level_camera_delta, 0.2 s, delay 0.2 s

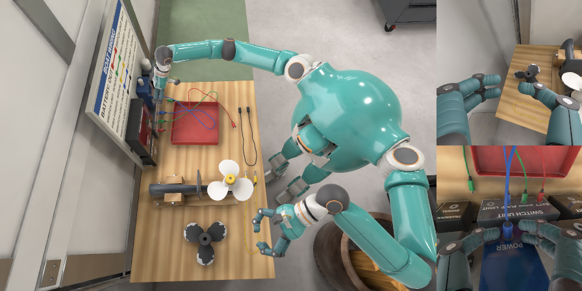R -295 901 645, -33 93 -15, 9 -13 -99, 29, tips 0 -22 129, 12 22 130, -12 26 131. L 99 707 26, -69 63 -34, -24 25 94, 25, tips 0 22 129, 12 -21 130, -12 -21 130. Base. Camera 1063, -1 92 40, 100 1 0

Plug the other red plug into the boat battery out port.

R589488495500455501497t500500500i500500500m500495500 L501500500500500500501t500500500i500500500m500500500 B500500500
